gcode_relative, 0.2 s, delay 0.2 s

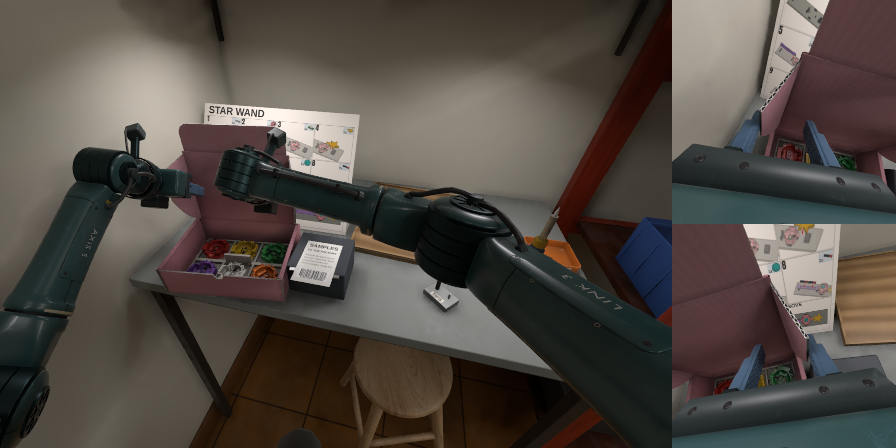R 658 43 983, 73 -20 -65, -26 -97 0, 56. L 702 256 984, 76 -12 -64, -16 -99 -1, 56. Base. Head -6 38. Camera 115 -9 1327, 78 -8 -62, -11 -99 0

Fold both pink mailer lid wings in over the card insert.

T1 G91 G1 X-0.6 Y-1.2 Z0.1 A-0.1 B0.0 C0.3 S22.8
T2 G91 G1 X-2.5 Y0.8 Z-0.4 A0.0 B-0.2 C0.1 S22.1
